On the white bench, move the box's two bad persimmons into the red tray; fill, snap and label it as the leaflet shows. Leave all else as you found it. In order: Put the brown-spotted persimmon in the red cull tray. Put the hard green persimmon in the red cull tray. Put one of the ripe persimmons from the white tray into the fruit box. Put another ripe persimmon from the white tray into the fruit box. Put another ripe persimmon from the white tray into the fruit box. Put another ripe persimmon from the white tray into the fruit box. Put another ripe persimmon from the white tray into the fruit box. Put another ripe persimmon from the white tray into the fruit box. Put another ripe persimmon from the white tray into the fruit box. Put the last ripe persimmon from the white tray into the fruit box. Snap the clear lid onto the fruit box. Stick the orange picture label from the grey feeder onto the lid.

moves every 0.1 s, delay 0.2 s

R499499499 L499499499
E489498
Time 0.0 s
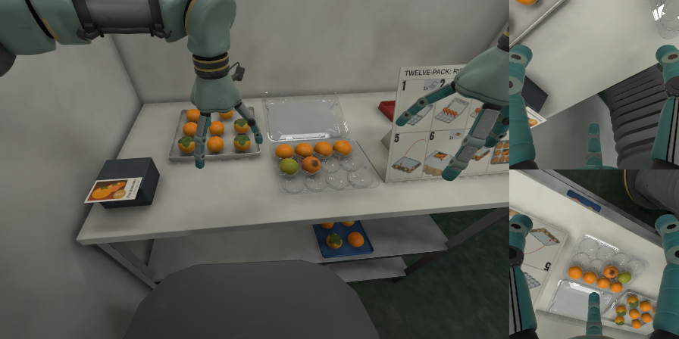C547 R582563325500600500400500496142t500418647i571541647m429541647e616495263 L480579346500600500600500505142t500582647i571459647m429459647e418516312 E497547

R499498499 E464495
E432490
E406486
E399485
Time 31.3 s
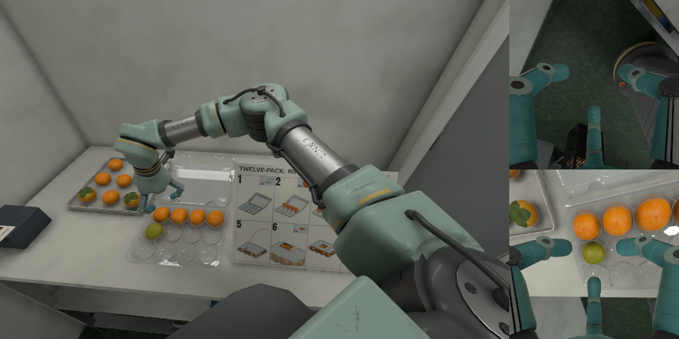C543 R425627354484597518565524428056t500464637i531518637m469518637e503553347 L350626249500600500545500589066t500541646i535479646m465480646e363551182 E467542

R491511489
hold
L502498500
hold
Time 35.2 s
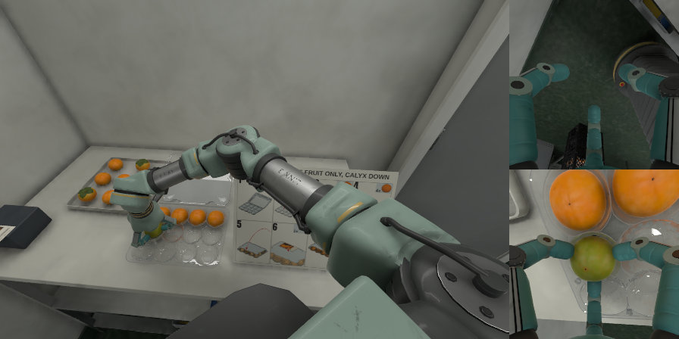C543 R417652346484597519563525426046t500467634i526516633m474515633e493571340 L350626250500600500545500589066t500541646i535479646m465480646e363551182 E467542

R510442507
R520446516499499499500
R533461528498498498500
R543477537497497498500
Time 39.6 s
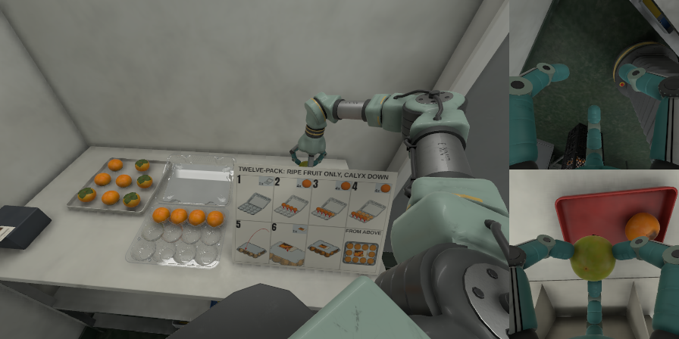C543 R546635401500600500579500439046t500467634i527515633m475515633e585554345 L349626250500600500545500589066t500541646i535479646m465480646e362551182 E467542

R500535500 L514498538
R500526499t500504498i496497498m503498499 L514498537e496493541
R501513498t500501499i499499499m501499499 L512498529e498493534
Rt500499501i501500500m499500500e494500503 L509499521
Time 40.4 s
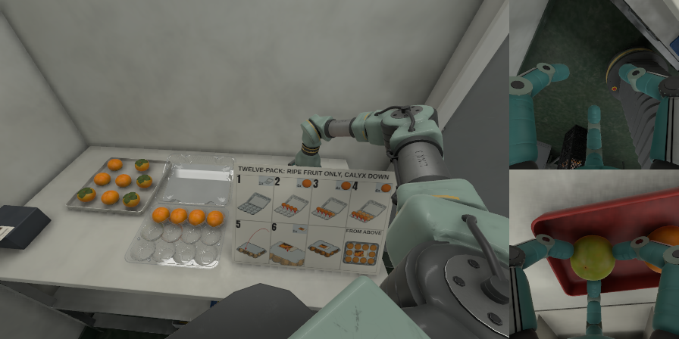C543 R546653401499600500574500433048t500466634i527515633m473515633e579562347 L357625270500600500545500589066t500541646i535479646m465480646e359547202 E467542

R500458499m497501503
R497447499500499500500t500501499m498501502 L500499498
R485443500500498500500
R471448500499496500500t500499500
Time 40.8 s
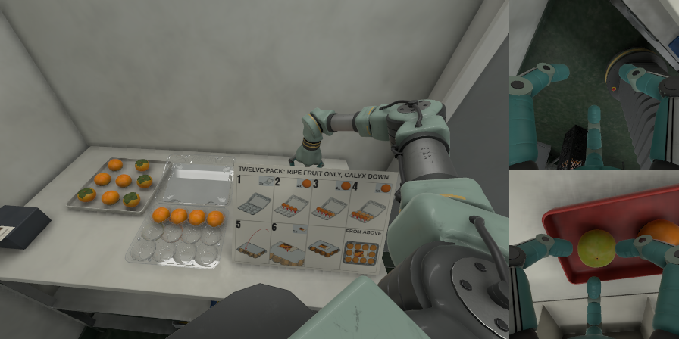C543 R546646401500600500574500433054t500465636i530518636m470517635e582558346 L357626271500600500545500589066t500541646i535479646m465480646e360547202 E467542

R454463502499494500500t500499501
R442478503500492500500
R435489504500491500500
R433494503500491500500
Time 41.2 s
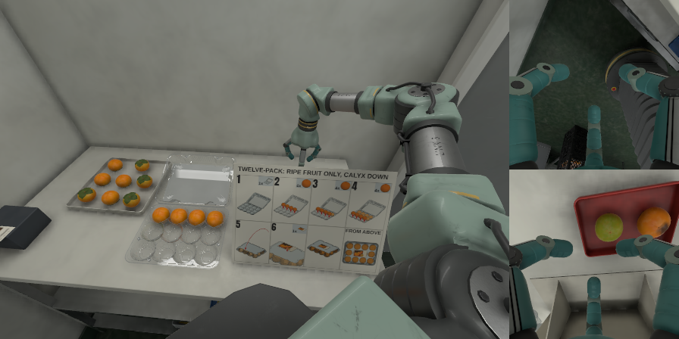C543 R537628402499600500577501436055t500465636i531518636m469518636e579550347 L357625271500600500545500589066t500541646i535479646m465480646e359547203 E467542

R433495503500491500500
R434496502500491500500
R433495501500491500500
R433496498501491500500
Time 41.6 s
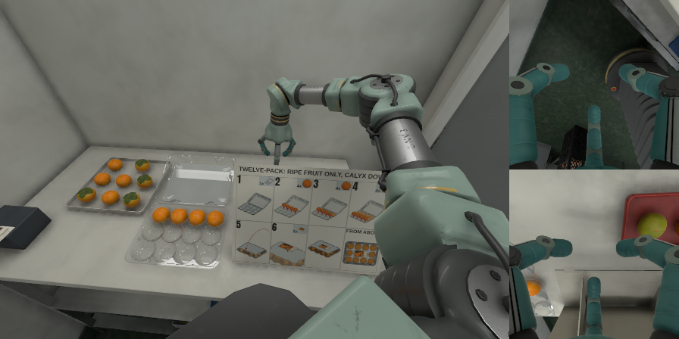C543 R515625404500600499583500444055t500465637i531518636m469518636e562549353 L357626270500600500545500589066t500541646i535479646m465480646e360547202 E467542

R434496492501490500500
R436496485501489501500
R440495476500488501500
R444495467500488501500
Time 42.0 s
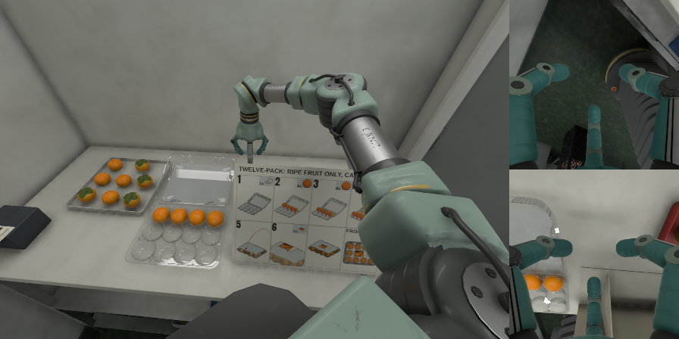C543 R491624404500600500589500454055t500465637i531518636m469518636e541550355 L357626270500600500545500589066t500541646i535479646m465480646e360547202 E467542

R451494457500488500500
R459495449500488500500
R469495442500488500500
R477495438500488501500
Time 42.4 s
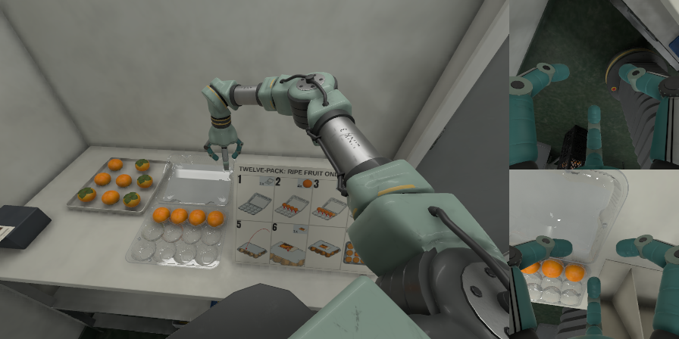C543 R469623391500600500595500469055t500465637i531518636m469518636e527548354 L357626270500600500545500589066t500541646i535479646m465480646e360547202 E467542

R485495435500489501500
R491496434500490500500
R496496433500491500500
R497496433499491500500
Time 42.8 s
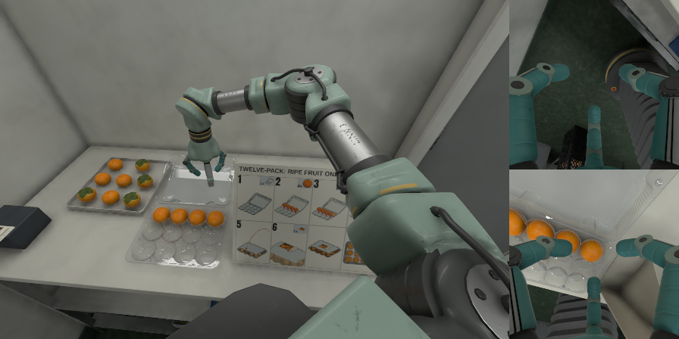C543 R460622373500600500598500482055t500465637i531518636m469518636e527545354 L357626270500600500545500589066t500541646i535479646m465480646e360547202 E467542

R498496432499491500500
R497496433499491500500
R497496436500492500500e484494496
R498497441500492500500e480496495
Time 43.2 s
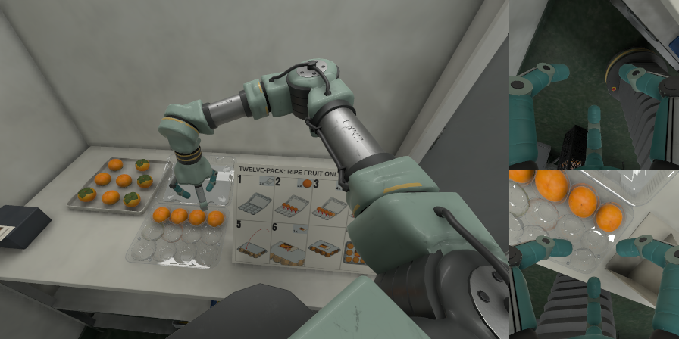C543 R458621349500600500600500493055t500465637i531518636m469518636e527543353 L357626270500600500545500589066t500541646i535479646m465480646e360547202 E467542

R499497452499494500500e482496495
R500497463499495500500e485499496
R501498479
hold
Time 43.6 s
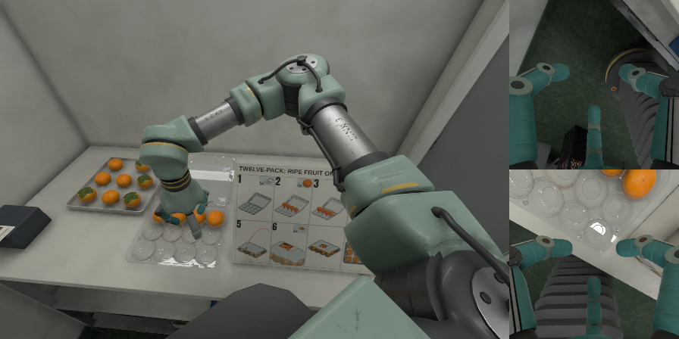C543 R457620329500600501600500502055t500465637i531518636m469518636e521540352 L357626270500600500545500589066t500541646i535479646m465480646e360547202 E467542

hold
hold
hold
R501499499
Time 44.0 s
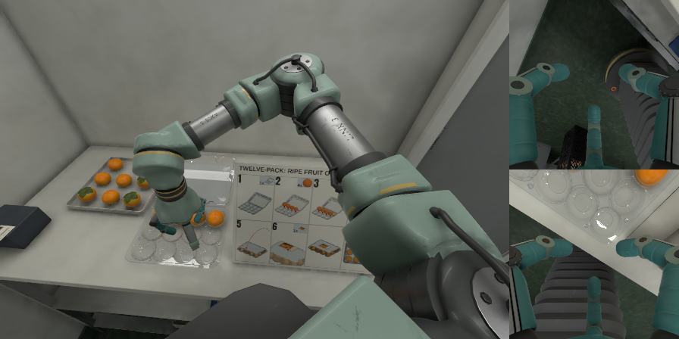C543 R457619323500600500600500505055t500465637i531518636m469518636e519540351 L357625271500600500545500589066t500541646i535479646m465480646e360546202 E467542

hold
hold
L502498500
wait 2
B500501498
B500504492
B500510483
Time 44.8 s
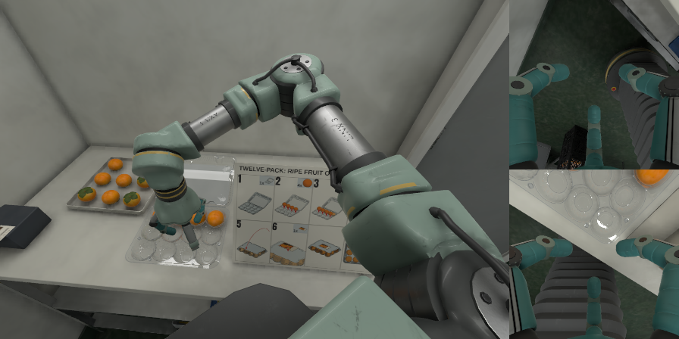C543 R457620323500600500600500505055t500465637i531518636m469518636e519540351 L357625271500600500545500589066t500541646i535479646m465480646e360546203 E467542

B501516474
B502521466
B502526457
B502531449
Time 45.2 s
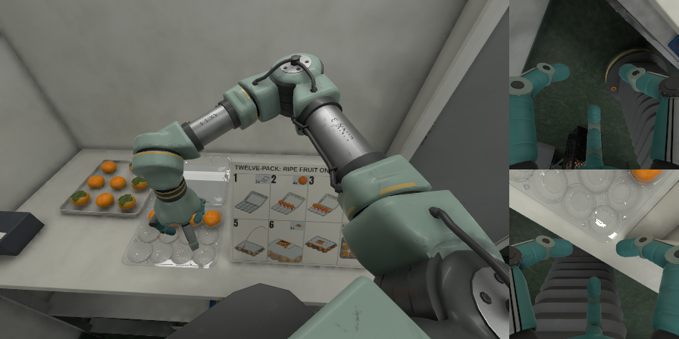C543 R456619323500600500600500505055t500465637i531518636m469518636e518540351 L357625270500600500545500589066t500541646i535479646m465480646e359546202 E467542

B503535442
B503539436
B504542431
B504545426
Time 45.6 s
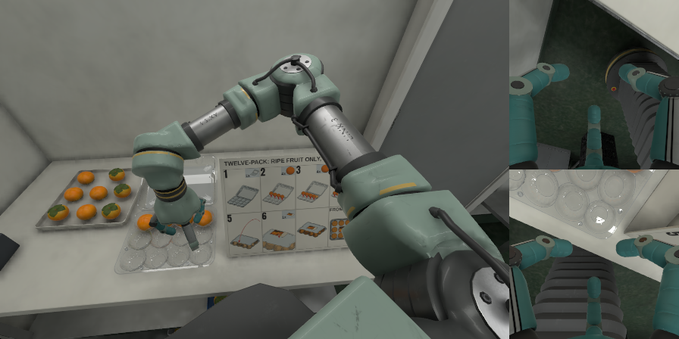C543 R457619323500600500600500505055t500465637i531518636m469518636e518540351 L357625271500600500545500589066t500541646i535479646m465480646e360546203 E467542

B505547422
B505549420
B506550418
B505550417
